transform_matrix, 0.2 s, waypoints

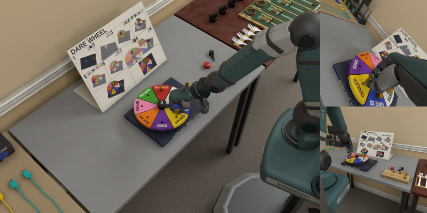R 508 74 112, 9 1 -100, 99 13 9, 2, tips 16 34 124, 18 57 126, 7 45 63. Base. Camera 158 861 1224, 29 -55 -78, -88 -47 -1
matrix: -0.132 0.988 0.086 0.508 0.991 0.131 0.010 0.074 -0.002 0.086 -0.996 0.112; gripper: 0.002; thumb: 0.016 0.034 0.124; index: 0.018 0.057 0.126; middle: 0.007 0.045 0.063
base: 0.000 0.000 0.000

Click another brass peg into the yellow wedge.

matrix: -0.130 0.988 0.086 0.508 0.992 0.130 0.008 0.074 -0.004 0.087 -0.996 0.108; gripper: 0.000; thumb: 0.020 0.048 0.120; index: 0.019 0.042 0.120; middle: 0.007 0.044 0.063
